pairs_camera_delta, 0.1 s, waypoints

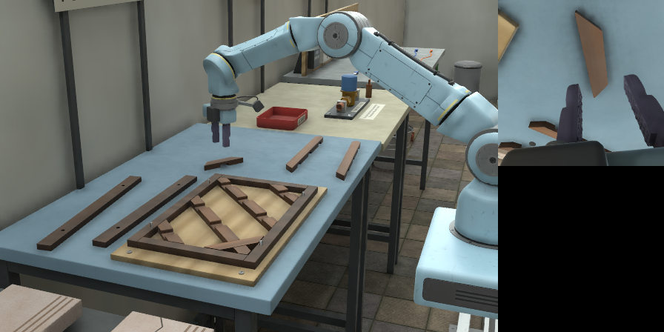R -61 -62 1615, 1 95 32, -55 -26 79, 40. Base. Camera 530, -1 -95 -32

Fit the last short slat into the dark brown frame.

position x=-1 y=+7 z=+5 rotation rx=+0.2 ry=+0.0 rz=+0.1 | base forward=+0 left=-1 turn_left=+0.0
